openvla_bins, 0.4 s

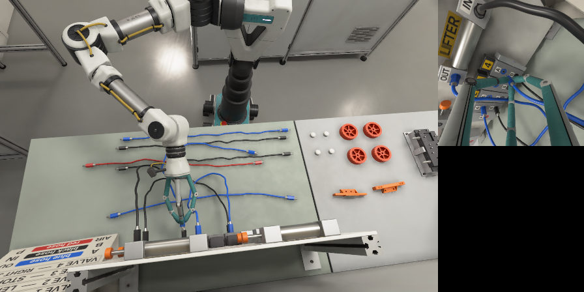R -116 233 748, 7 99 11, -10 -11 99, 7, tips 0 -11 196, 9 5 199, -8 6 198. Base. Camera 904, 6 -37 -93

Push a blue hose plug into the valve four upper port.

128 133 125 125 129 134 87 128 128 128 128 128 128 128 128 128 128 128 128
